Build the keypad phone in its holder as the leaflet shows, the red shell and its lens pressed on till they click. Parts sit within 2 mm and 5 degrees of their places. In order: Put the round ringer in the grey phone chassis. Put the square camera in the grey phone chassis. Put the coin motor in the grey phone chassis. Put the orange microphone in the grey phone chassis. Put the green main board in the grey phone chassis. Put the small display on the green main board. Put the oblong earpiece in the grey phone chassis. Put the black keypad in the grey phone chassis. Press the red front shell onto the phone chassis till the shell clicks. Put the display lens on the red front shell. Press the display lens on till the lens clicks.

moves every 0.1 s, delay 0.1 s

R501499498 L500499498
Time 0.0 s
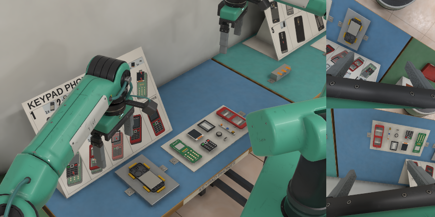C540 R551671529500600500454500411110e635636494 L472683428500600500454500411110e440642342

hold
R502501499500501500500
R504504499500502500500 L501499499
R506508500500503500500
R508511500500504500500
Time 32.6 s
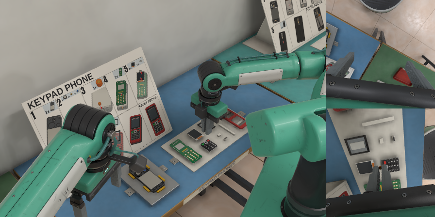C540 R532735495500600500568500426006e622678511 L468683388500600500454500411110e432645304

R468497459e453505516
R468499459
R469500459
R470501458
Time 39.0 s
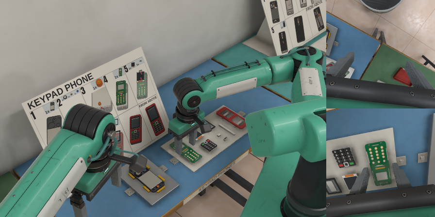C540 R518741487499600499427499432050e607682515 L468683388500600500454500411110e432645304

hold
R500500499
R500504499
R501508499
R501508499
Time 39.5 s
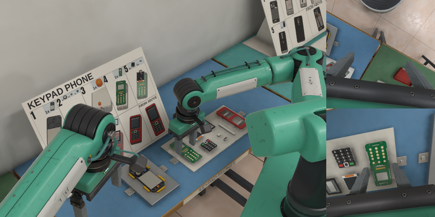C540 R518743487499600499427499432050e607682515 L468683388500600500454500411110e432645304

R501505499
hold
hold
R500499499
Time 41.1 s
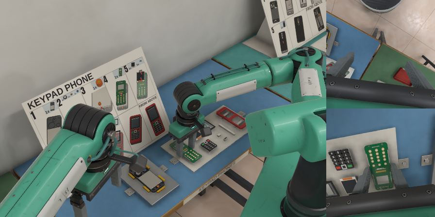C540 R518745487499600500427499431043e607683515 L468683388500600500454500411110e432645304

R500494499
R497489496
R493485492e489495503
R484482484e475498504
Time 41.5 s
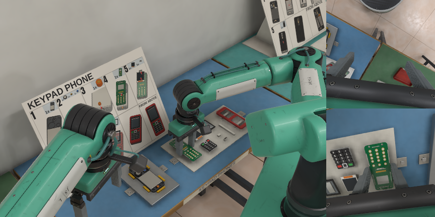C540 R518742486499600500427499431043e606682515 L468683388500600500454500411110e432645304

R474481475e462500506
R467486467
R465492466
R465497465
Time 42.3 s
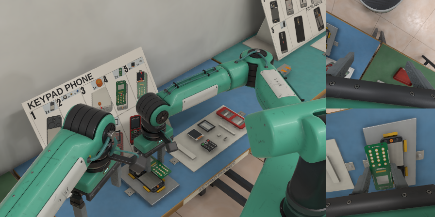C540 R493737463500600500427500431043e571685516 L468683388500600500454500411110e432645304

R489507488
R496504494
hold
R500499499
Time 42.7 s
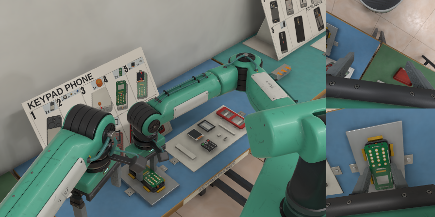C540 R489740459500600500427499431043e563687514 L468683388500600500454500411110e432645304

hold
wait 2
R501502500500501500500
R501505500
R501506499
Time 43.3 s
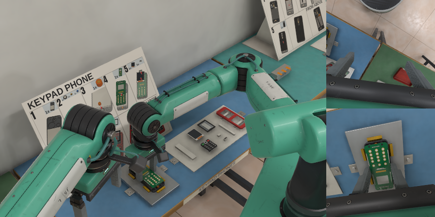C540 R488741459500600499427499432043e563687514 L468683388500600500454500411110e432645304

R500503499
R500501499
hold
hold
R501499499
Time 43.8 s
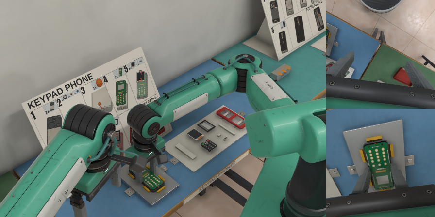C540 R488742459500600499427499432043e563688514 L468683388500600500454500411110e432645304

R501499499500500500505
hold
hold
R501495499
R502491500
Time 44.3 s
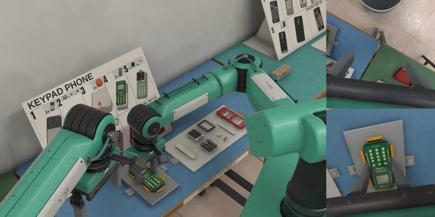C540 R488742459500600499427499432048e563688514 L468683388500600500454500411110e432645304

R505488505
R511487512e515490504
R522486526
R532486537500500500497
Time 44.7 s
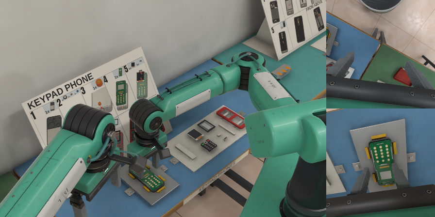C540 R490738461500600499427499432048e566686515 L468683388500600500454500411110e432645304

R537490543
R537493543
R537497543
R537500543
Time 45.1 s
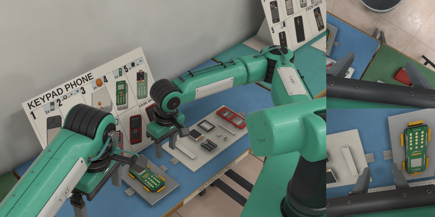C540 R506734480499600499427499432045e595682517 L468683388500600500454500411110e432645304

R537504543
R536508542
R531511536
R524511528
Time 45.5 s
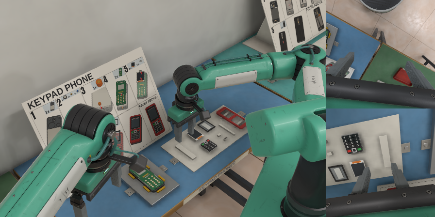C540 R519736496499600499427499432045e611680514 L468683388500600500454500411110e432645304

R516510517
R509509509
R504505503
hold
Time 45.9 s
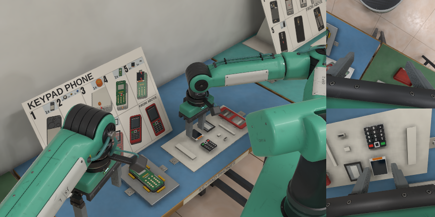C540 R527741505499600499427499432045e620679511 L468683388500600500454500411110e432645304

hold
R500499499
hold
hold
hold
R500499499
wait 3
R500502499500499500500
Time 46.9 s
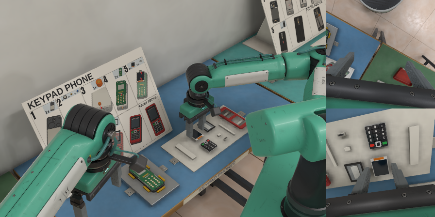C540 R527742505499600500427499432045e619679511 L468683388500600500454500411110e432645304

R500506499
R500506499
R500504499
hold
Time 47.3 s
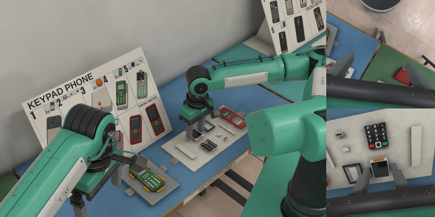C540 R527744505499600499427499431045e619679512 L468683388500600500454500411110e432645304

hold
hold
hold
R501499498501500500497
hold
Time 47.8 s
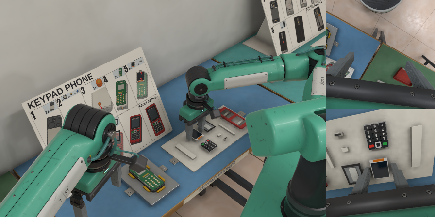C540 R527744505499600500427499431043e619679512 L468683388500600500454500411110e432645304

R501499499500500500497
hold
R500498499500500500497
hold
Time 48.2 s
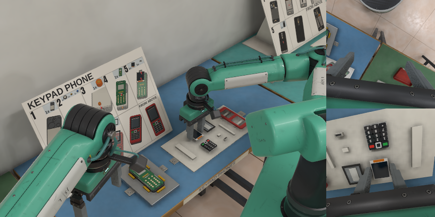C540 R527744505499600500427499431036e619679511 L468683388500600500454500411110e432645304

R500499499500500500497
hold
R501498499
R501495498
R500492498
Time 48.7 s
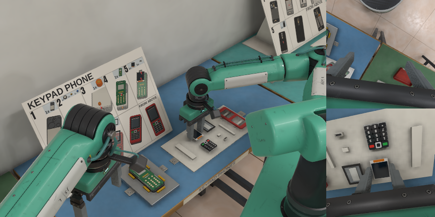C540 R527744505499600500427499431035e619679511 L468683388500600500454500411110e432645304

R495488494
R489484489
R480482479e475500508
R472483471
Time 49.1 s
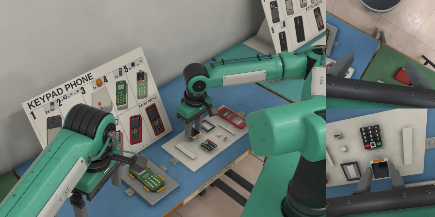C540 R522738501499600500427499431035e614679513 L468683388500600500454500411110e432645304

R467486466
R466491465
R467494465
R467497466
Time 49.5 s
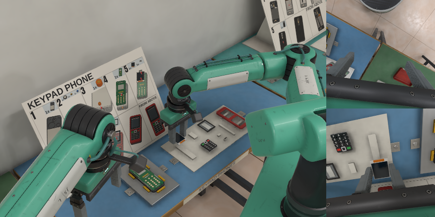C540 R510735489500600500427500431035e601681516 L468683388500600500454500411110e432645304

R467499465e451504502
R467502465e449503499
R467504465
R468506466
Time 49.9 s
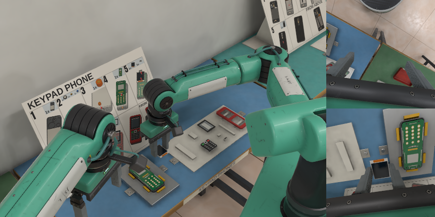C540 R495735473500600500427500432035e576683517 L468683388500600500454500411110e432645304

R473507471
R479508477
R486507485
R493505491
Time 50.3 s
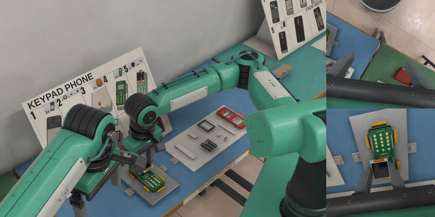C540 R485739464500600500427500431035e563686514 L468683388500600500454500411110e432645304

R498502496
R500500498
hold
hold
R501502500500501500500
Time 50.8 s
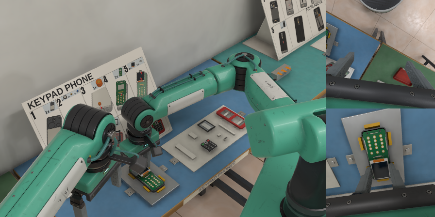C540 R484740463500600499427499431035e562687514 L468683388500600500454500411110e432645304

R501505500
R501505499
R500503499
hold
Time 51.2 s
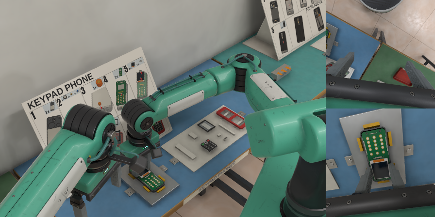C540 R484742463500600499427499432035e562688514 L468683388500600500454500411110e432645304

hold
hold
R501499499500500500505
hold
hold
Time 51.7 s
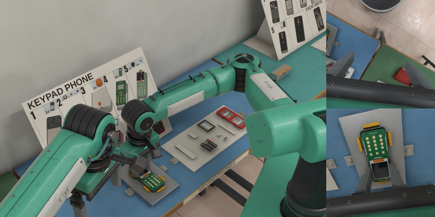C540 R484742463500600499427499432040e562688514 L468683388500600500454500411110e432645304

R501497499
R501493499
R504490502
R510489505
